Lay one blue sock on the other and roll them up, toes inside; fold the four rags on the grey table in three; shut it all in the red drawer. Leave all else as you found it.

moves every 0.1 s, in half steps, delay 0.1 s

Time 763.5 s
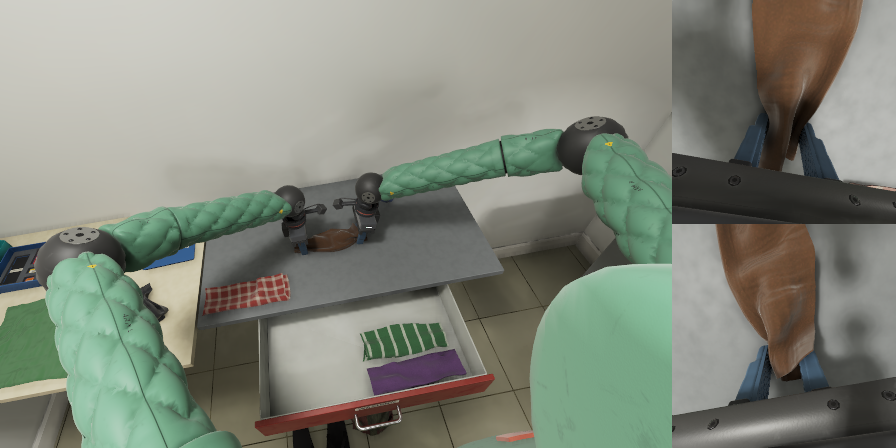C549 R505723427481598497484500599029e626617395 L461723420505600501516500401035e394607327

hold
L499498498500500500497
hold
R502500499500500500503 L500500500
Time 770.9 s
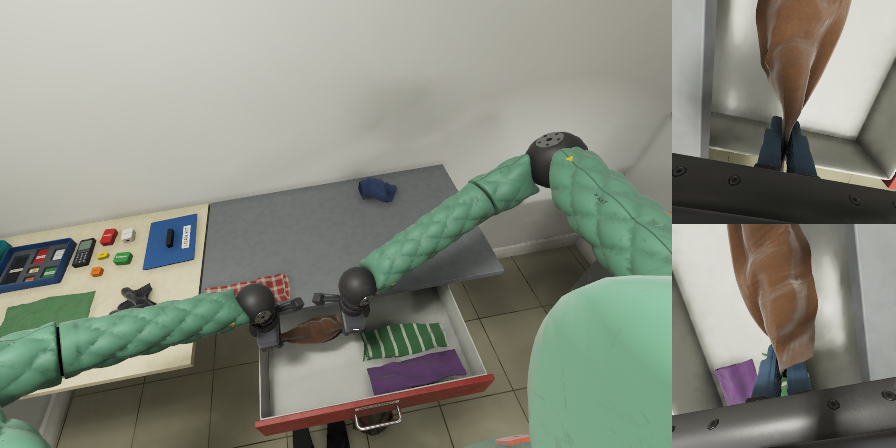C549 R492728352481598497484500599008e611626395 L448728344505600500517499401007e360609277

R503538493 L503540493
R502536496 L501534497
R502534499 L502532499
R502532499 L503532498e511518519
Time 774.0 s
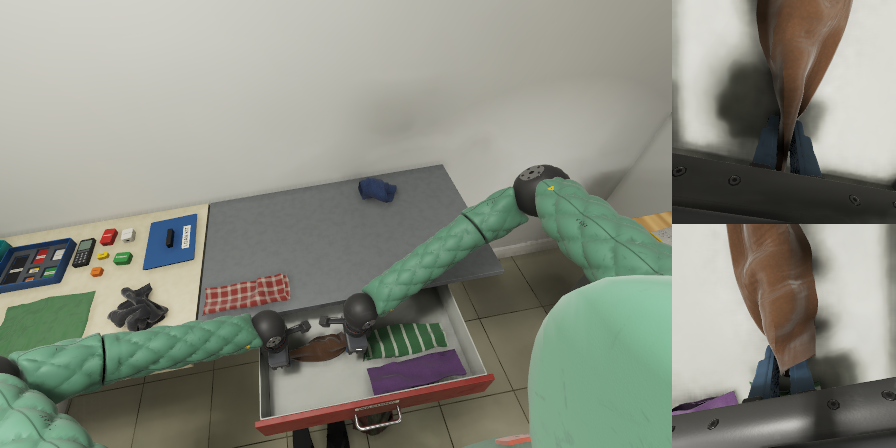C549 R493754350481598496483500598019e609642390 L449754342505600501517500401018e364623283

hold
R499496498500500500517 L502496499500500500517
R501496497
R502494499500500500518 L503496498500500500517
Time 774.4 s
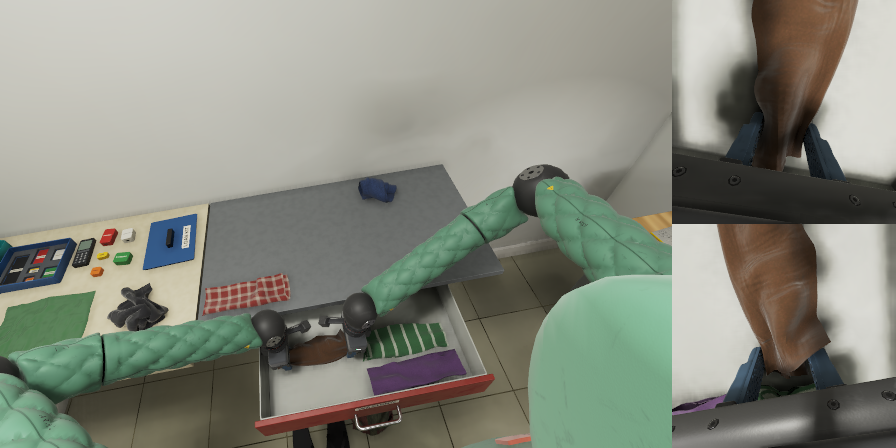C549 R493754350481598496483500598045e608642390 L449754343505600501517500401045e364623283

L503494498
R502494499500500500517 L502494499500502500517
L502494499
R502492499 L502492499
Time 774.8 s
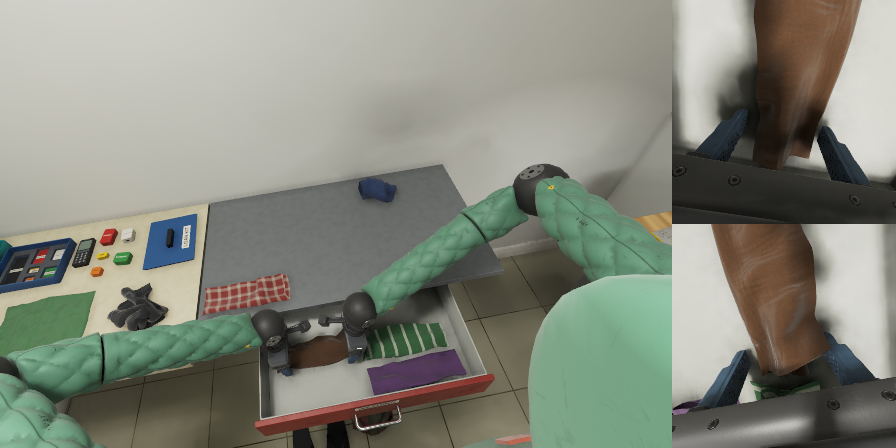C549 R493753350481598496483500598080e608642390 L449753343505600501516500401080e364622283

R502484499 L502482499
R503474498 L502474499
R503470498 L502470499
R502470499e497480507 L502470499
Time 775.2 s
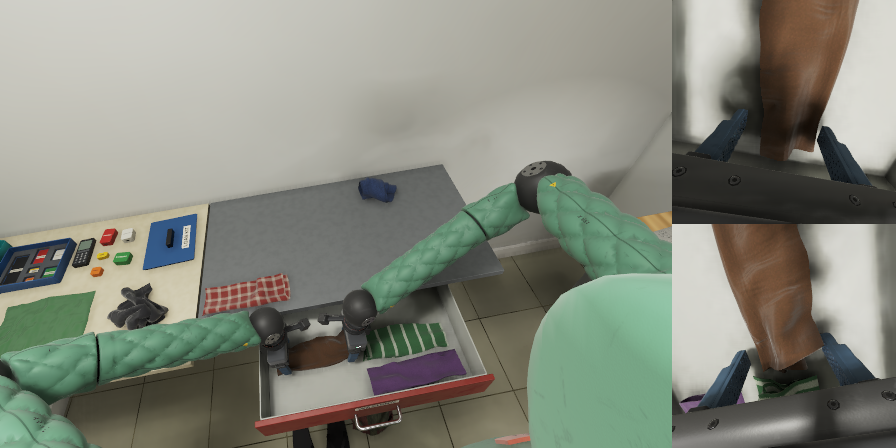C549 R493750350481598496483500598080e609640391 L449750342505600501516500401080e364621282

R502470499 L502468499
R502472499 L503470498
R502482499 L503482498
hold
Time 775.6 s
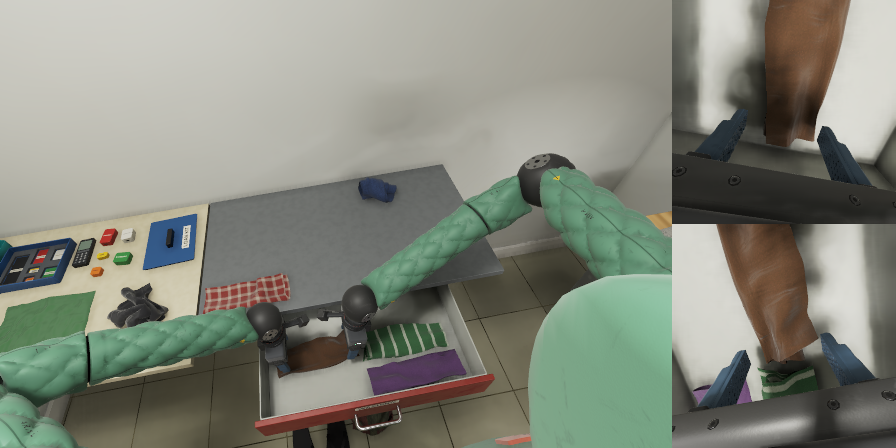C549 R493744350481598496483500598080e610636392 L449744342505600501516500401080e362618280

hold
hold
R506500498500500500488 L502498496498498501489e504496514
R511502498500500500475 L503500493498498501477
R512502497 L503502493501500502500
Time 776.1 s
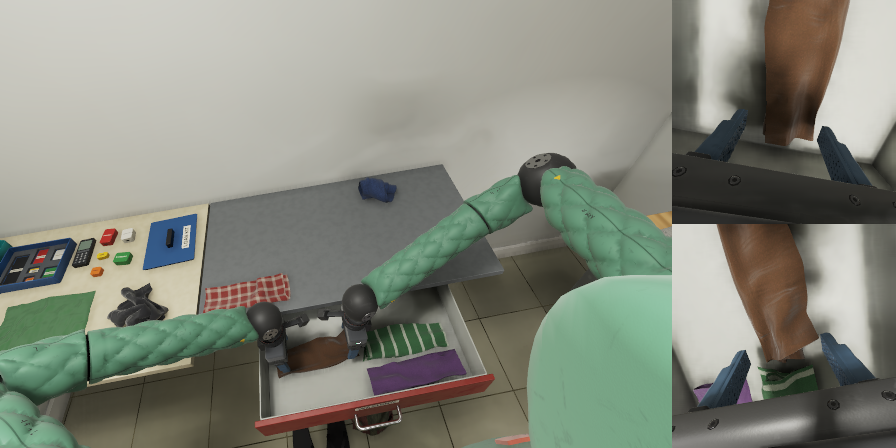C549 R493744350481598496483500598080e610636392 L449744342505600500517499401080e362617281

R511502495500502500467 L503504491501500502474
R511502495 L503502491500500500500
R512502497500500500487 L504502492500500500488
R512502497 L504502492
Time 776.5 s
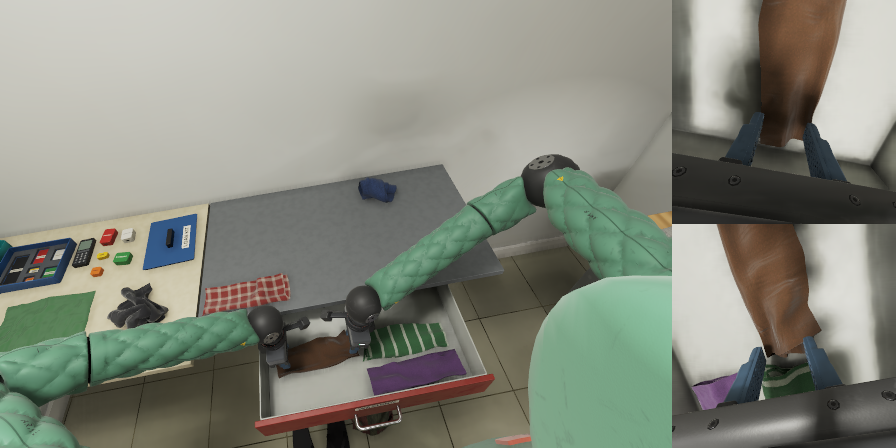C549 R496745350481598496484500599034e612637392 L449745341505600501517500401036e362618280

R509504496 L504502492
R508502497 L504502495
R504502499
L502500499
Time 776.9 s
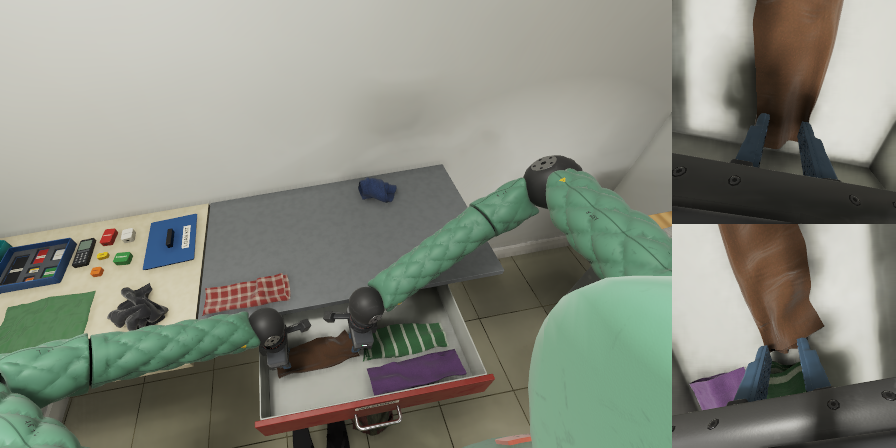C549 R497746349481598496483501599031e613637392 L450746340505600501517500401034e362619280

R502502499 L502502499
R502506499 L502506499
R502510499 L502510499
R502512499 L502512499
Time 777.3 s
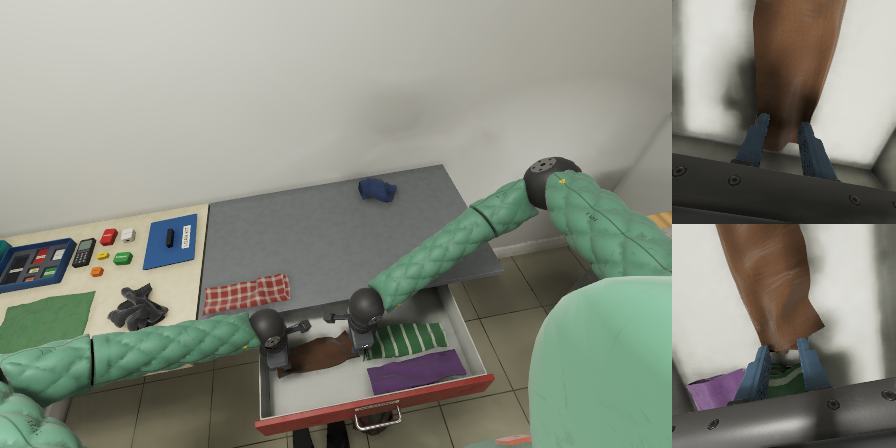C549 R497748349482598496483501599031e613638391 L450748340505600501517500401034e363619281

R502512499 L502512499
R502512499e492506498 L502512499
R502512499e490506499 L501512497
R501512497e492510498 L502512496
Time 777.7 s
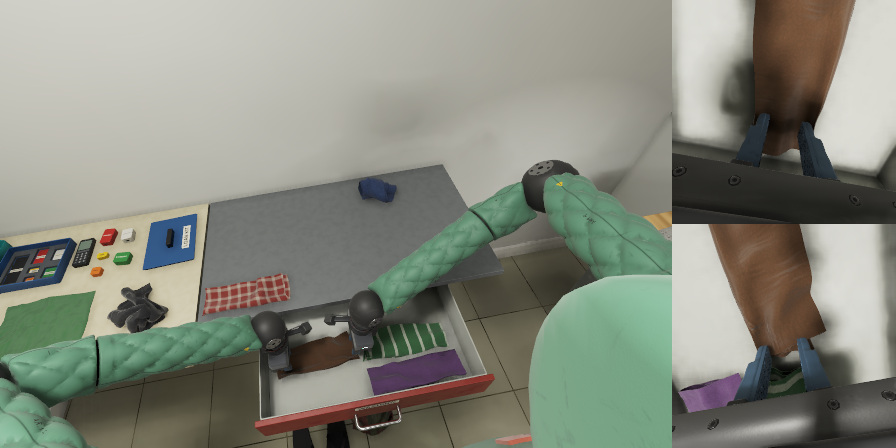C549 R497751349481598496483501599031e613640391 L450751340505600501517500401034e363621281

R502512496e493510497 L503512498
hold
R502500499
hold
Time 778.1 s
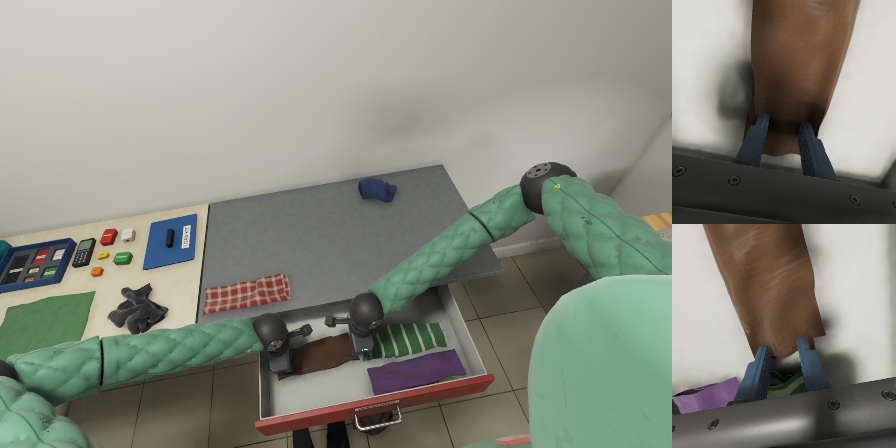C549 R497753349481598496483501599031e612641390 L450753339505600501517500401034e364623282

R502498499
hold
L502498499
R502500499501500502531 L502498499500500500520
L502498499
L502498499
R502498499 L502500499
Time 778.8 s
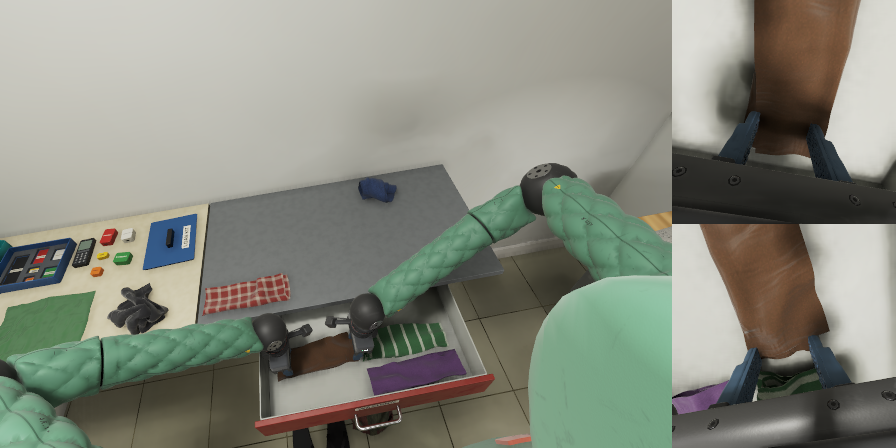C549 R497754349481598497483500599062e612642390 L450754340505600501517500401054e364623282

R502500499
hold
hold
hold
R502492499500500500540 L502492499500500500540
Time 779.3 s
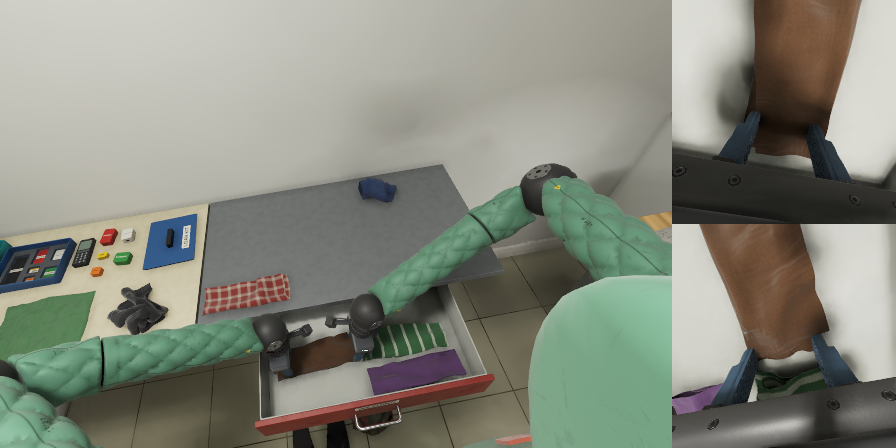C549 R497754349481598497483500599062e612642390 L450754340505600501517500401054e364623282

R501486497 L502488499
R501484497 L501486497
R502482499500502500490 L502482496500500500490
R502470499500502500466 L503470498500500500466
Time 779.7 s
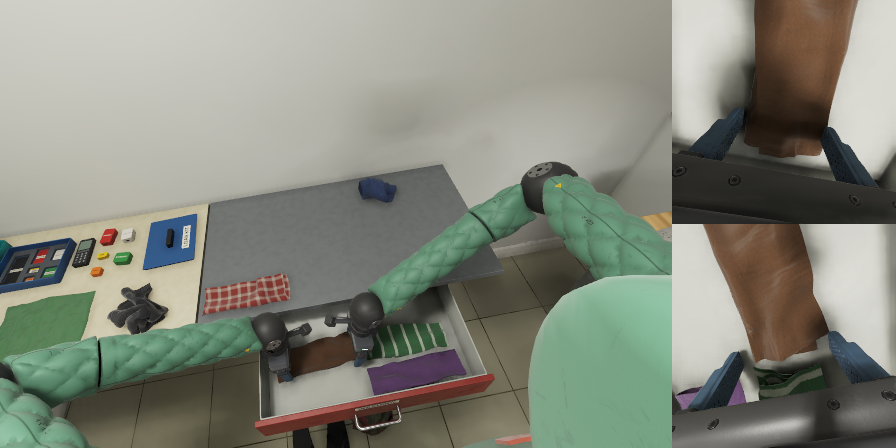C549 R497752349481598497484500599102e612641391 L450752339505600501517500401094e364622281

R502456499 L503456498
R502450499 L503448498
R502450499e497468509 L502448499e493474497
R502450499 L502450499e493472497
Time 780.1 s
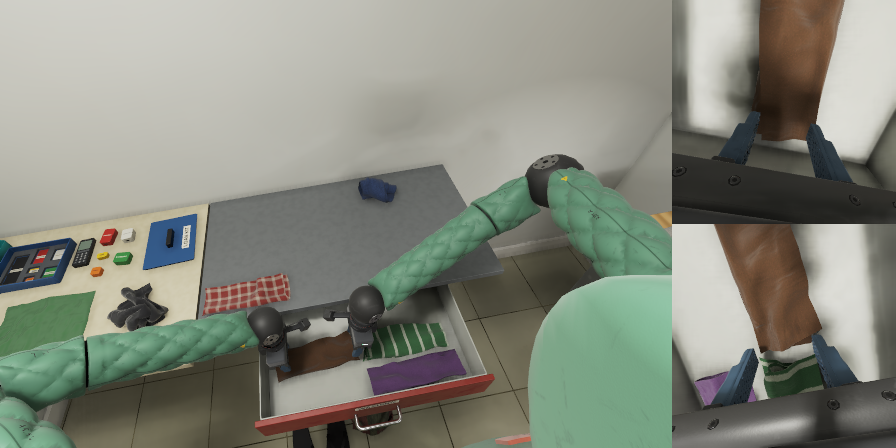C549 R497743349481598497484500599062e614637392 L450743339505600501517500401054e362618279

R502452499 L502452499
R503472498 L502472499
L502488499
hold
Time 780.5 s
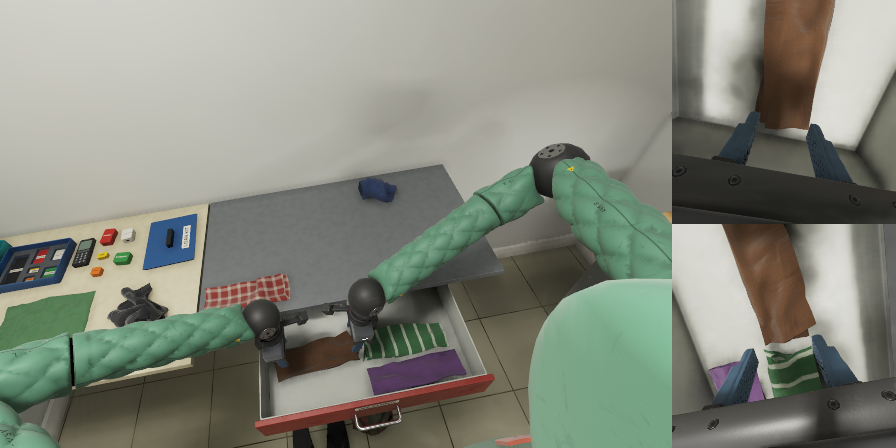C549 R497735349481598497484500599062e615631393 L450735339505600501517500401054e360613277

hold
R497476502500498500506 L501476504500500500509
R494454506500498500512 L498456508500500500518
R493446507 L497448509
R494448506502500499517e491466508 L495448511501500502508e497474499
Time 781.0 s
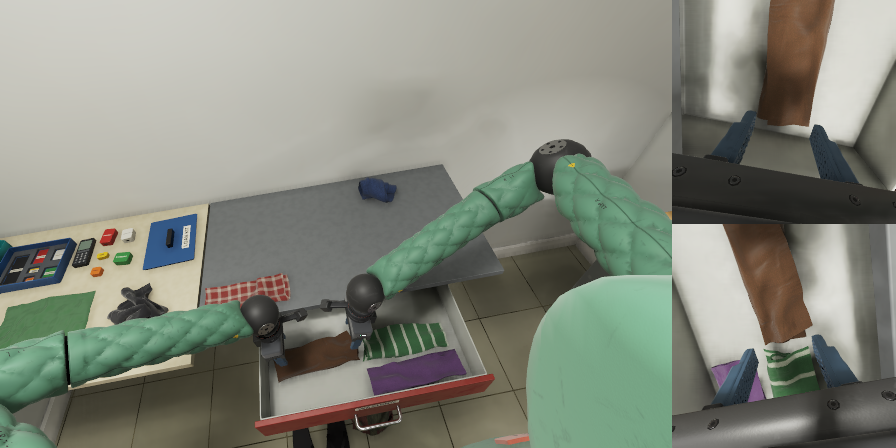C549 R496731350481598497483500599063e615628394 L449731340505600501517500401071e360611275

R493448507 L495448511e499472503
R489450509500500500507 L496448512500502500507
R481454518 L487454521
R473462525498500501506 L477462530500500500507
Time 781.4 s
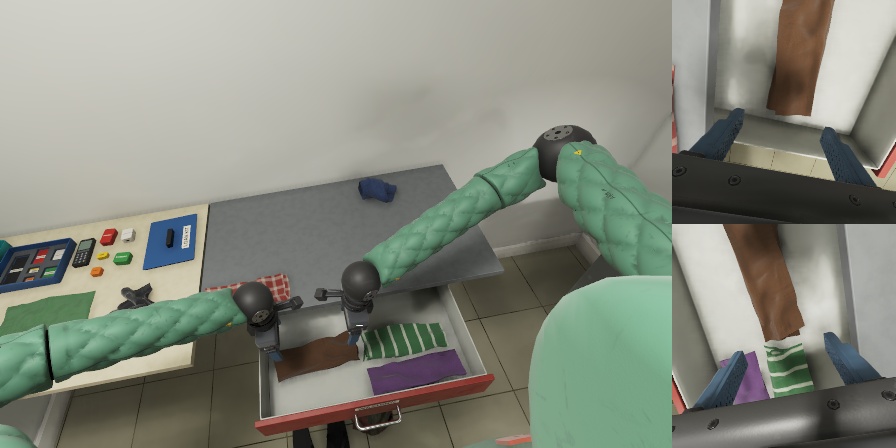C549 R494720352481598497484500599087e614620396 L448720343505600501516500401086e358605273

R468466531 L473466535
R467466534501500502507 L474464534500500500507
R466464532 L474462534
R465466531499500503500e473482503 L472466533e503482508
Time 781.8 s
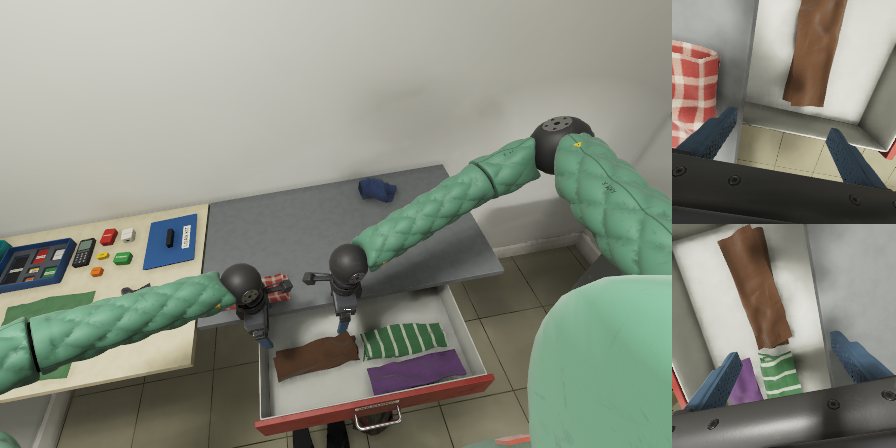C549 R487712359481598497483500599100e611616397 L442712350505600501516500401100e357601272

R456478527 L459478532
R445492525 L448492527
R436500523501500502500 L442498524
R433500523499500503503 L440498526501500502503
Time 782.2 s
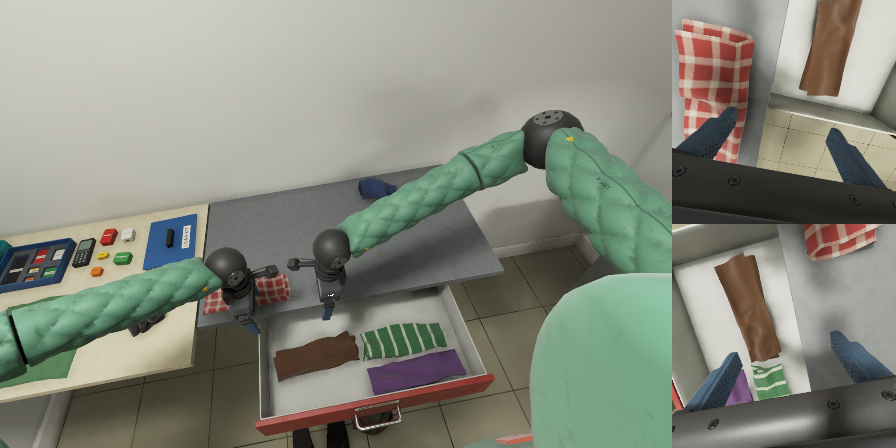C549 R477708365480598496483500599100e603613397 L433708357505600501516500401100e357598269

R438498522 L443498526
R439498524502500503500 L443498526
R439498524502500503500 L445498525500500500500e500496507
R438498522499500503500e440512492 L443498523
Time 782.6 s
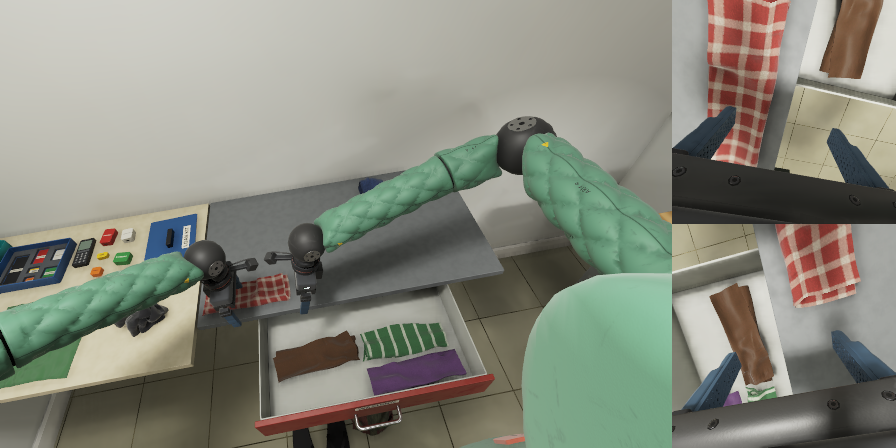C549 R462709371479598496483500599103e592616396 L420709364505600501516500401103e356599266

R438500522499500503500 L442498524
R441500523 L445500525
R460506519 L462506523
R477510520 L480510521
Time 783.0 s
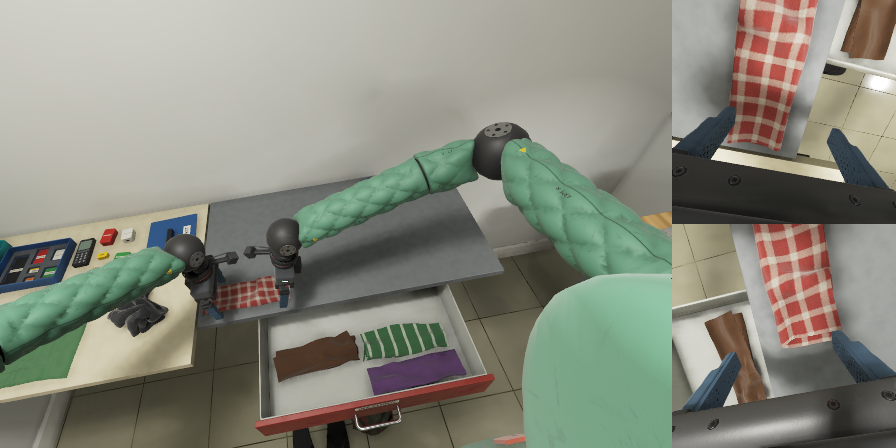C549 R448709376477597496483500599103e580617395 L407709369505600501516500401103e356598265

R486514519 L489512519
R487514521 L491514518
R485514517 L488514518
R484514516501500502500 L488514518
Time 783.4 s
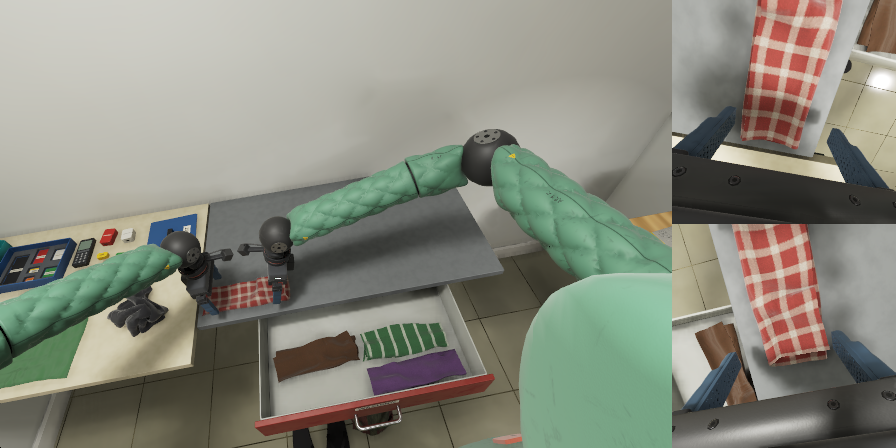C549 R443713381477597496483500599103e576620394 L402713374505600501516500401103e356599269

R491508508 L494508509
hold
hold
hold
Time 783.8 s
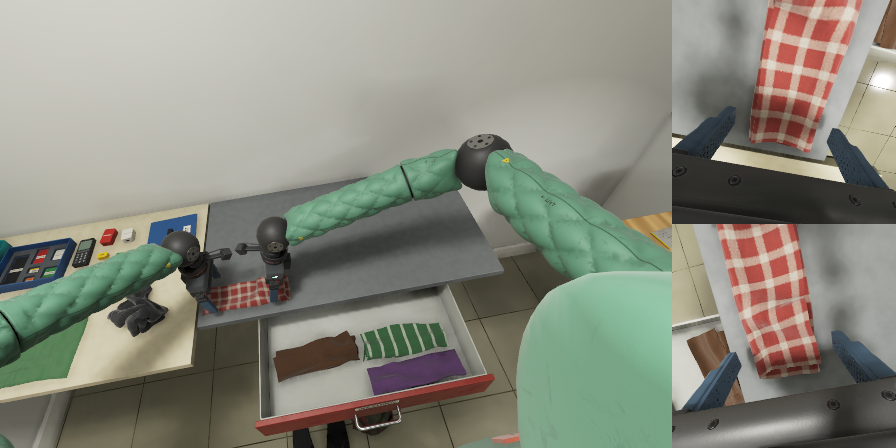C549 R441715383477597496483500599103e574622393 L400715376505600501516500401103e357600271

hold
hold
R503504498 L502504499
R503510498 L501510497500498500500
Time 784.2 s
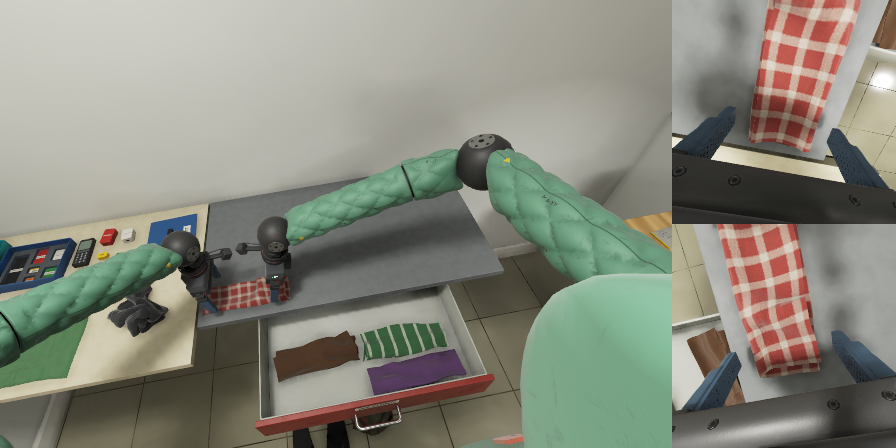C549 R441715383477597496483500599103e574622393 L401715376505600501516500401103e357600271

R503514498 L502514496
R503514498 L502514496
R505514497500498500500 L502514496
R503512498 L502514496
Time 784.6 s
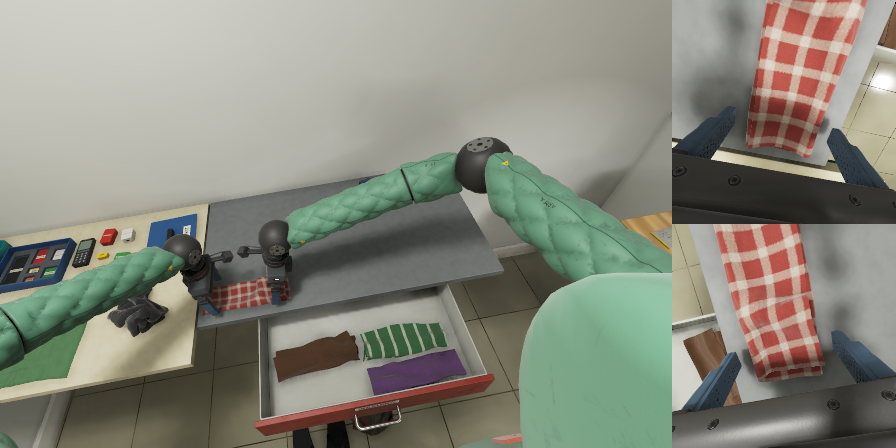C549 R441719383477597496483500599103e574624393 L400719376505600501517500401103e357602271

R503512498 L502514496
R503512498499500503500 L502512496
R503506498
R504500499500500500500 L502500499
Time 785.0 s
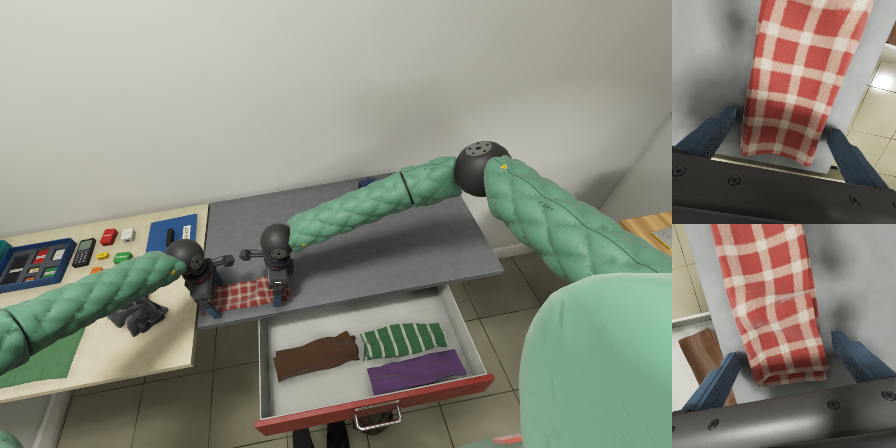C549 R441722383476597496482500598103e574626392 L400722376505600501517500401103e358604272

hold
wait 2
R501498497
R501500497500500500496 L503498498500500500496
hold
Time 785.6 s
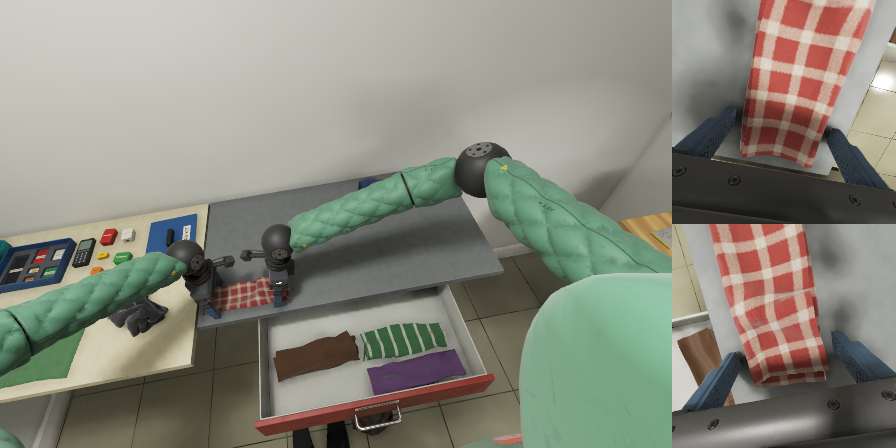C549 R441723383476597496482500598103e574626392 L400723376505600501517500401103e358604272

R503498498500500500496
L502496499500500500496
R503498498500500500496
L502496499500500500496
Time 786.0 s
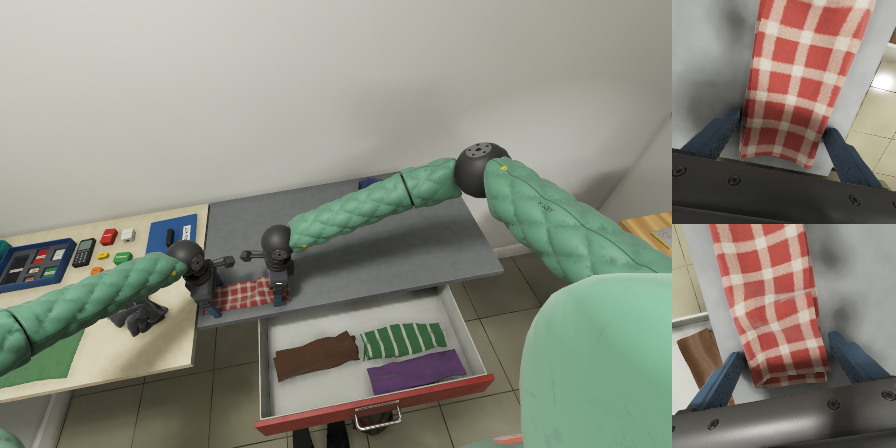C549 R441723383476597496482500598096e574626392 L400723376505600501517500401095e358604272

R502498499500500500496
L503496498501500502496
R502498499500500500496
L502496499500500500496
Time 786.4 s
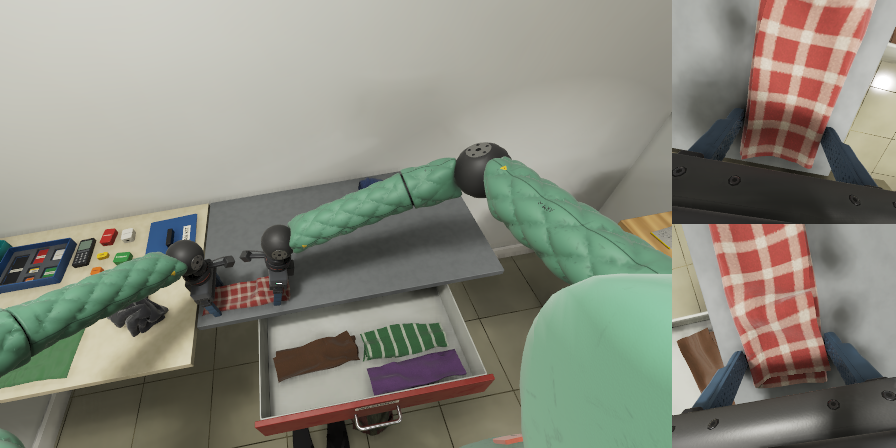C549 R441723383476597496482500598088e574626392 L400723376505600501517500401087e358604272

R502498499500500500496
L502498499500500500496
R502498499498500501497
R502500499 L503498498500500500497
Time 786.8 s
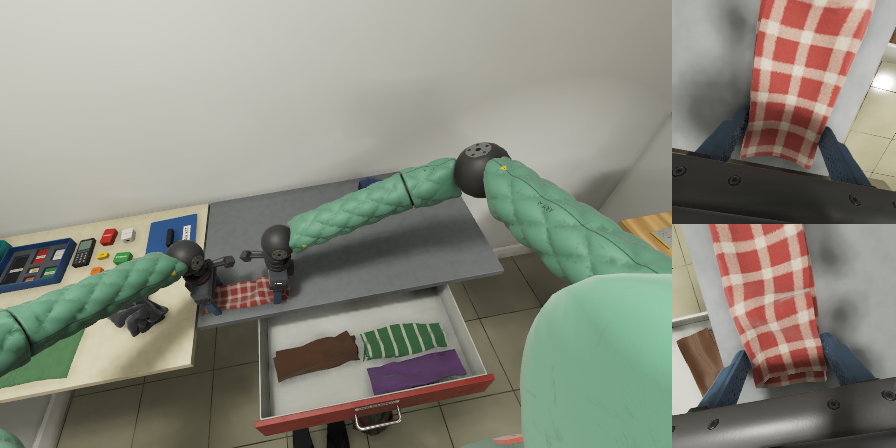C549 R441723383477597496482500598080e574626392 L400723376505600501517500401079e358604272

L503498498
L502500499
R503498498500500500496 L502500499498500501496
hold
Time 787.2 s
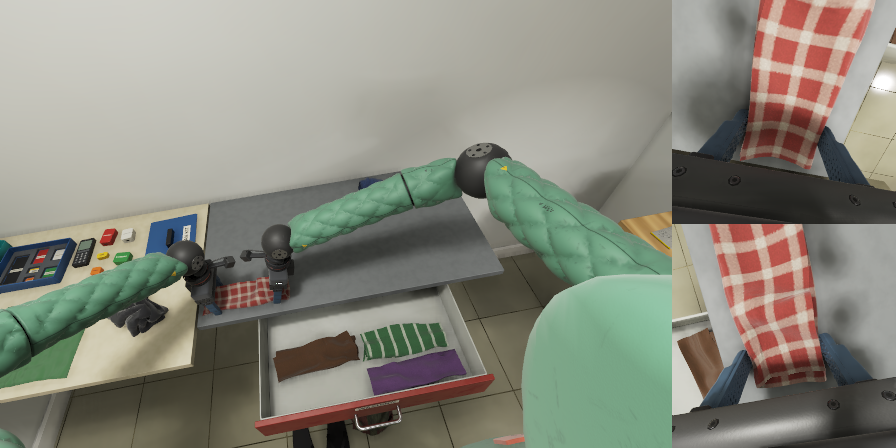C549 R441723383476597495482500598077e574627392 L400723376505600501517500401077e358604272

R502500499500500500496 L502500499500500500496
hold
R501500497500500500496 L502500496500500500496
L502498496
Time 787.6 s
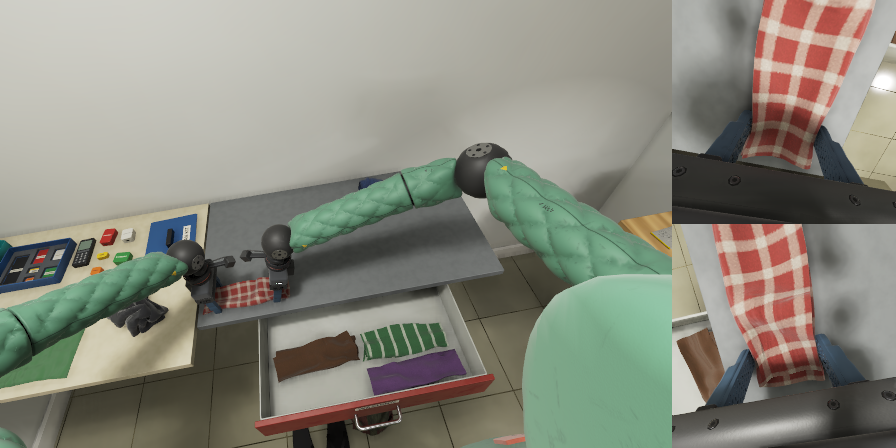C549 R442723383476597496482500598069e574626392 L400723376505600501517500401068e358604272

R501498497500500500496 L503498498500500500496
hold
R502498496498500501496 L502500499500500500496
L502498499
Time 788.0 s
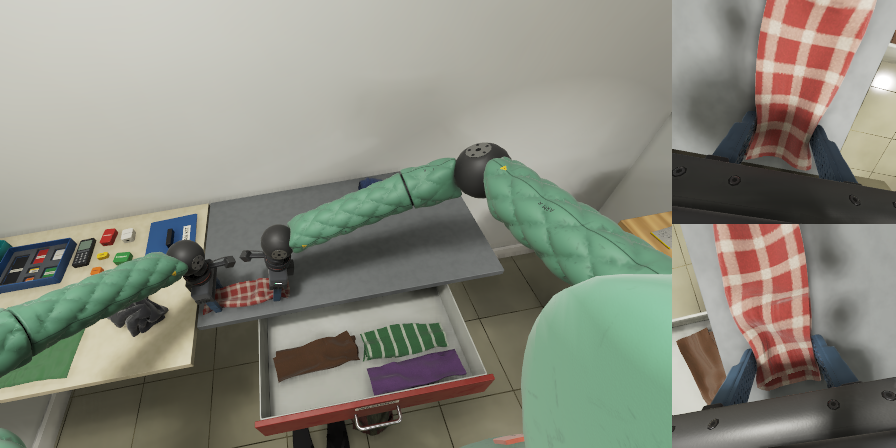C549 R442723383477597496482500598062e574626392 L400723376505600501517500401060e358604272

R502500499501500502496 L502498499500500500497
hold
L502498496
R503498498
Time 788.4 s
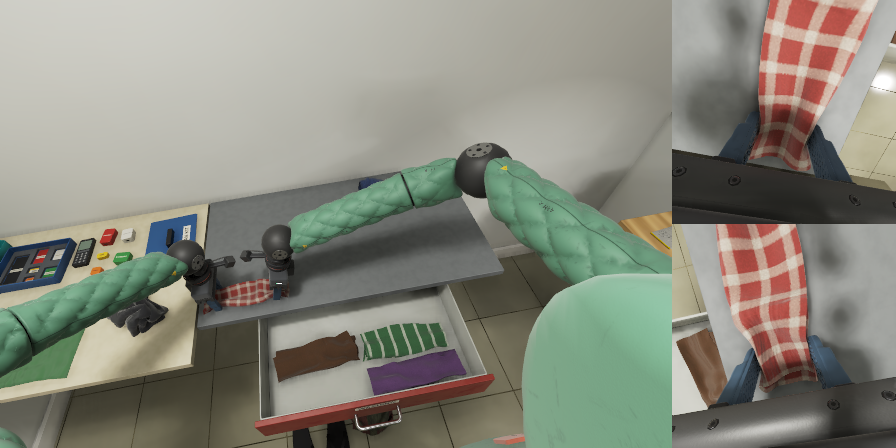C549 R441723383476597496482500598054e574626392 L400723376505600501517500401053e358604272

R503498498500500500496 L503498498500500500496
L502498499
R502500499500500500496 L502498499500500500496
hold
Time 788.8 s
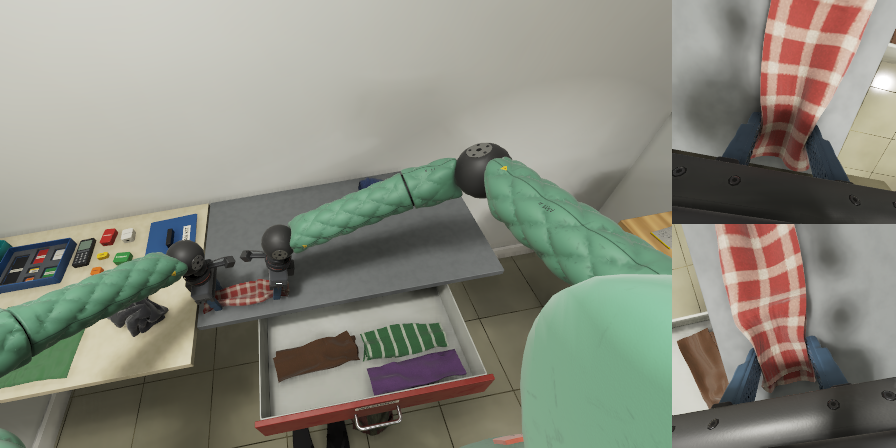C549 R442723383476597496482500598047e574626392 L400723376505600501517500401046e358604272

R502500499500500500496 L502500499500500500496
hold
R502498499500500500496 L503498498500500500496
hold
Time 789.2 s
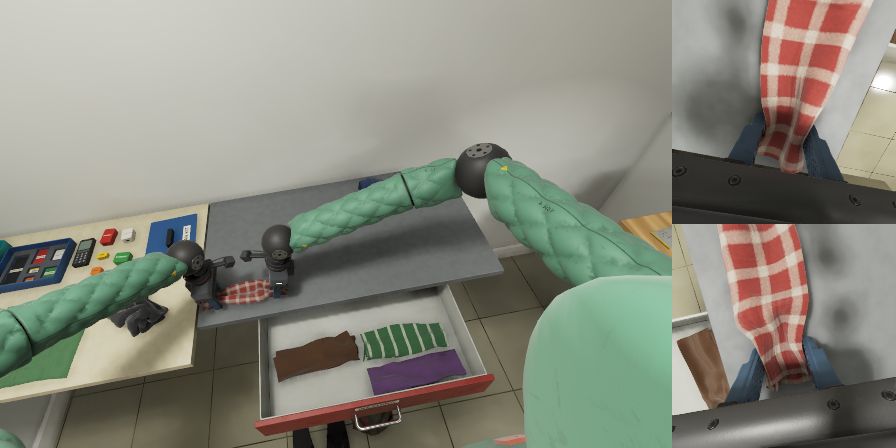C549 R442723383476597496482500598040e574627392 L400723376505600501517500401039e358604272

R502500496500500500496 L503498498500500500496
hold
R502500499500500500496 L502498499500500500496
hold
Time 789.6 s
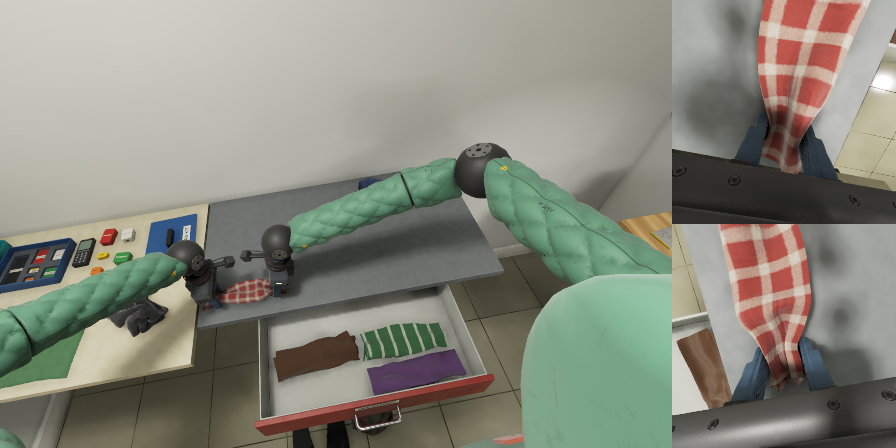C549 R442723383476597496482500598032e574626392 L400723376505600501517500401031e358604272

R502498499500500500497 L502498499500500500497
hold
R502500496500500500496 L503498498500500500496
hold
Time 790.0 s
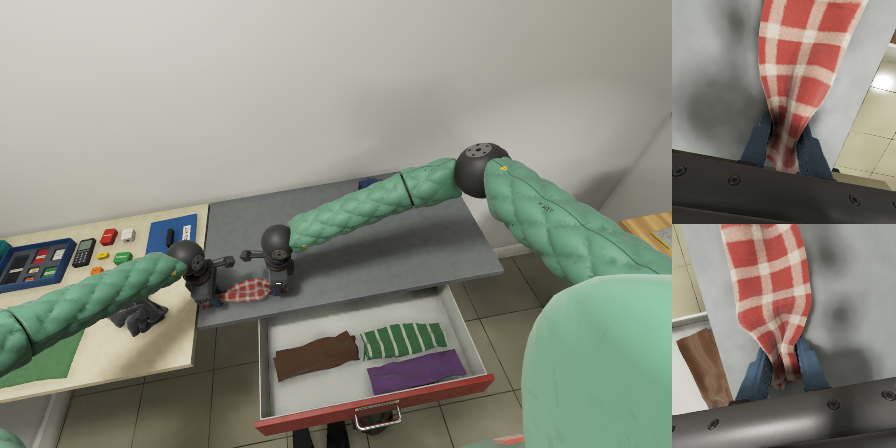C549 R441723383477597496482500598025e574626392 L400723376505600501517500401025e358604272

R502500496498500501496 L503498498500500500496
hold
R502498499500500500496 L502498499500500500496
hold
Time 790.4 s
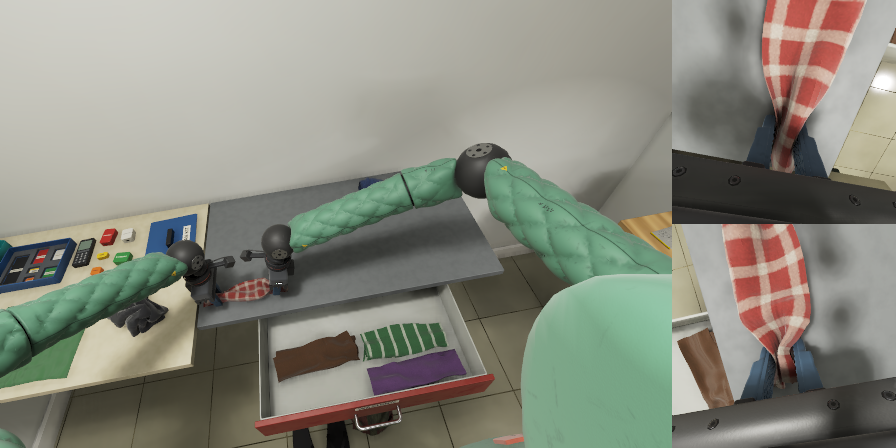C549 R442723383476597495482500598019e574627392 L400723376505600501517500401018e358604272

R502500499500500500496 L502498499500498500496
hold
R503500498500500500496 L501498497501500502496
hold
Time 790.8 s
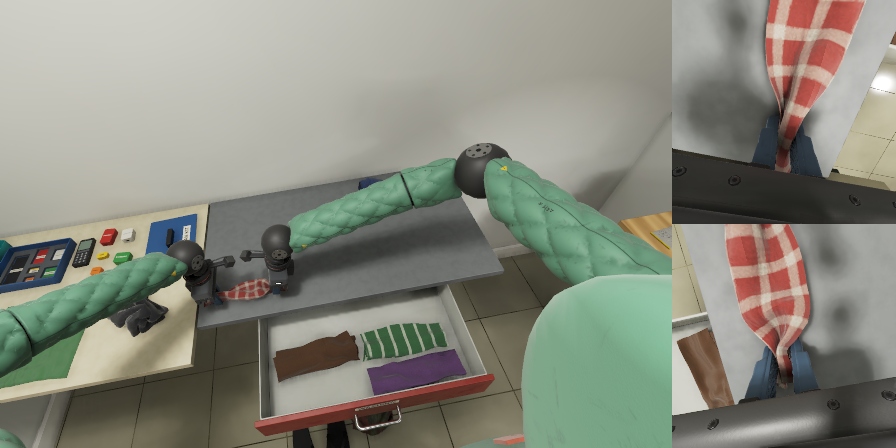C549 R441723383476597496482500598014e574627392 L400723376505600501518500402011e358604272

R503500498500500500496 L502498499498500501497
hold
L502498499500500500497
hold
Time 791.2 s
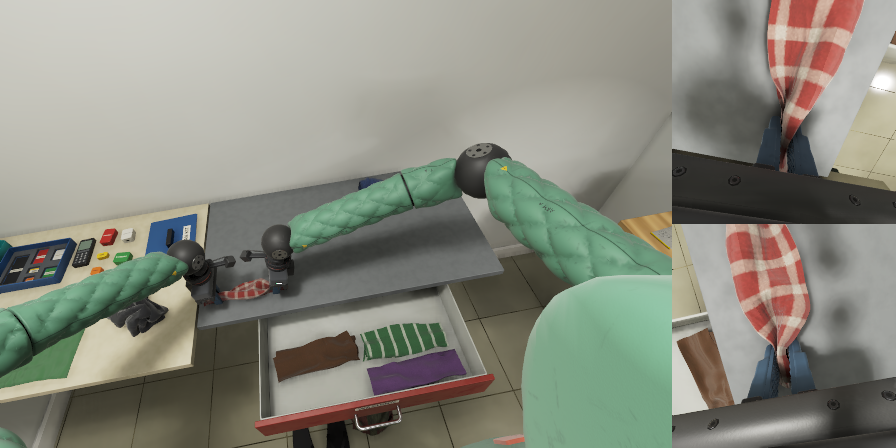C549 R441723383476597496482500598013e574627392 L400723376505600501518500402007e358604272

R503498498500500500497
hold
R502500499500500500497
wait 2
R503496498 L502494499
R503492498 L502490496500502500500
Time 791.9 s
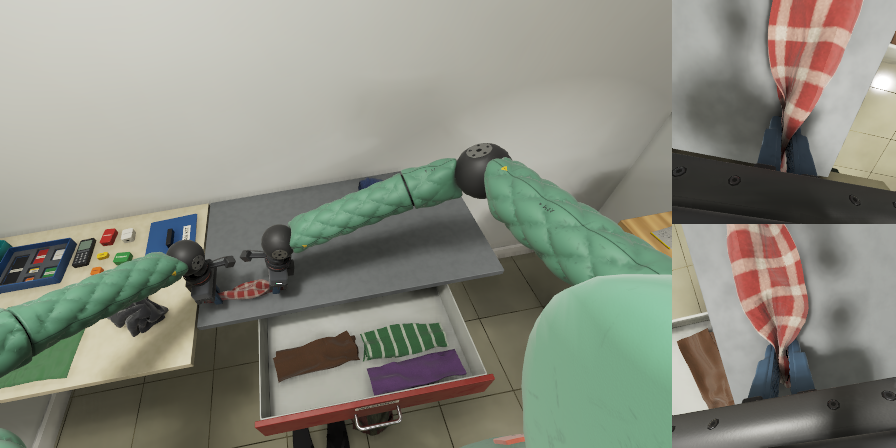C549 R441723383476597496482500598012e574627392 L400723376505600501518500402007e358604272

R503490498 L502488496
R503488498502502499497 L502484499
R503480498 L502478499
R503472498 L502472499
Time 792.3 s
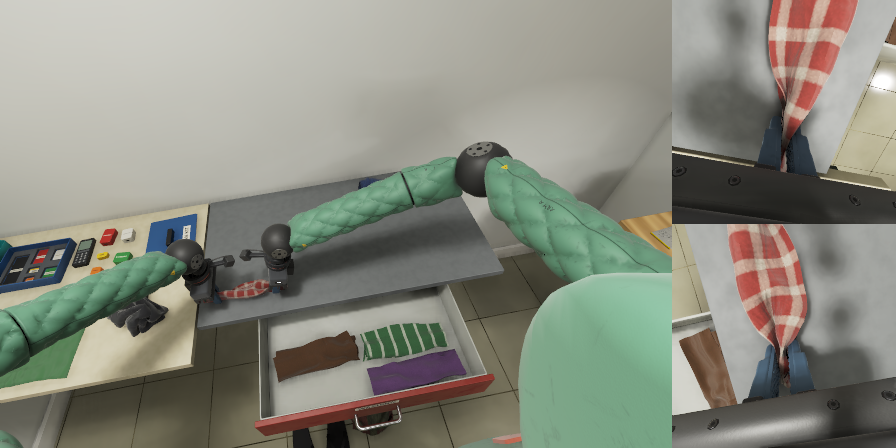C549 R442721382476597496483500599012e574626392 L400722375505600501517500401007e358604271

R504470499 L502470499
R502470499 L502468499
R502470499 L501470497
R502472499 L502472496
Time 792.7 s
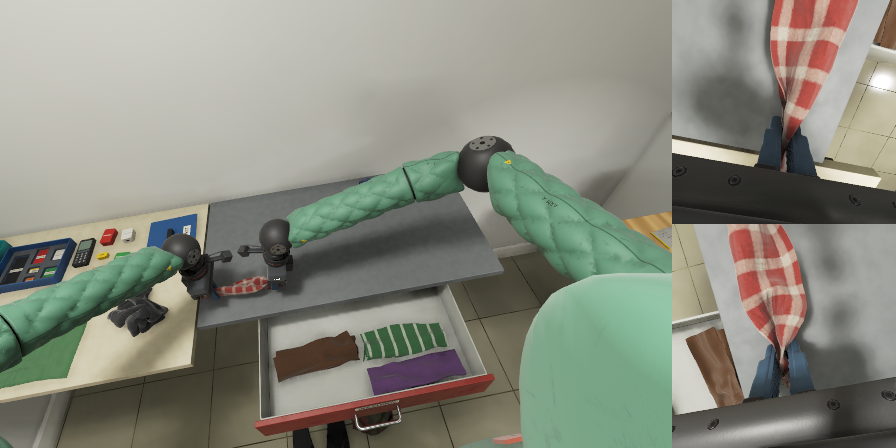C549 R442716382476597496483500599011e575623393 L400716375505600501517500401007e357602270

R502482499 L503482498
hold
hold
hold
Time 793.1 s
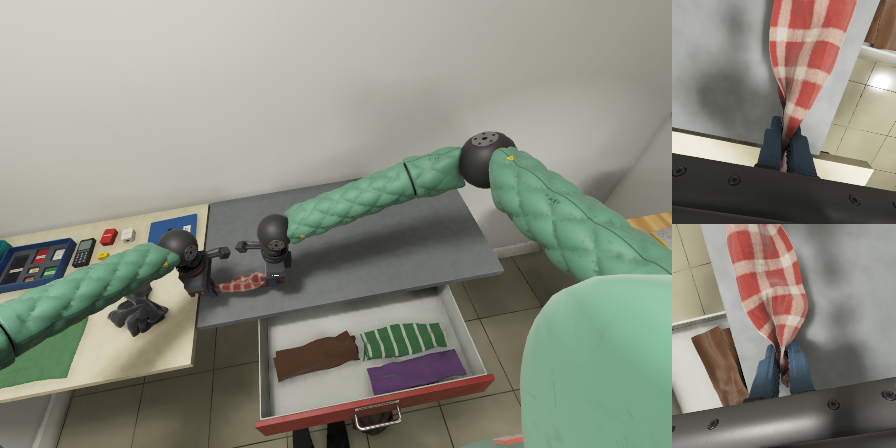C549 R442712382476597496483500599011e575621393 L400712375505600501517500401007e356601268

hold
hold
R522496483 L521496484
R542496469498500501500 L539494469
R550494464e514510503 L549494462e501500504
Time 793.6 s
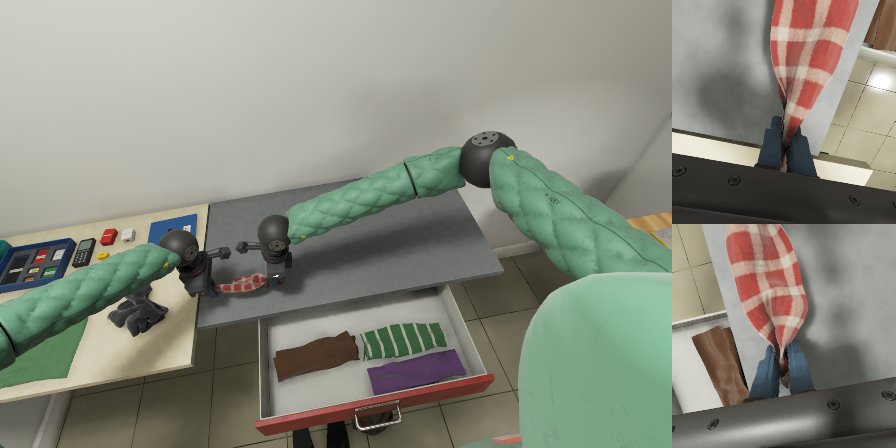C549 R443713381477597496483500599011e577620394 L402713374505600501517500401007e356601268

R550494464e527502504 L548494463
R548494463 L546494464
R545496467499500498500 L544496466
R546498464 L546498464497502499500
